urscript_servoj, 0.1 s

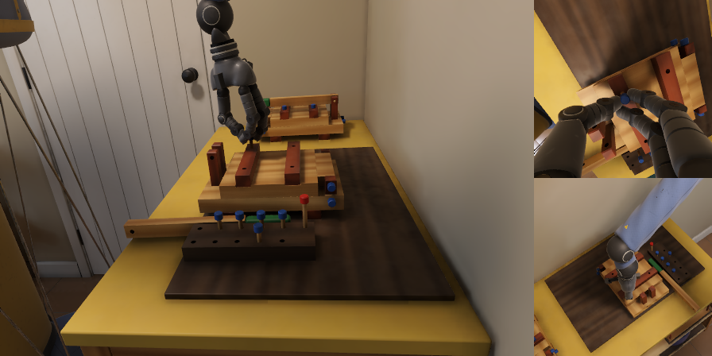R joints 91 33 -122 112 -61 -20 -152, 677 -168 153, 16 -4 -99, 73 -67 14, 0, tips 0 -12 175, 15 16 179, -15 -1 173. Torso joints 924. Base. Camera 605 -980 394, 12 91 -40, 98 -17 -8
servoj([1.5943, 0.5818, -2.1214, 1.9593, -1.0646, -0.3427, -2.6443])
rq_move(255)
set_thumb([0.000, -0.012, 0.175])
set_index([0.015, 0.016, 0.179])
set_middle([-0.015, -0.001, 0.173])
set_torso([0.924])
set_base([0.000, 0.000, 0.0000])

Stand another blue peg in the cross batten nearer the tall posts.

servoj([1.5898, 0.5796, -2.1225, 1.9539, -1.0615, -0.3444, -2.6470])
set_thumb([0.000, 0.004, 0.168])
set_index([0.015, -0.010, 0.167])
set_middle([-0.015, -0.007, 0.170])
set_base([0.000, 0.000, -0.0003])
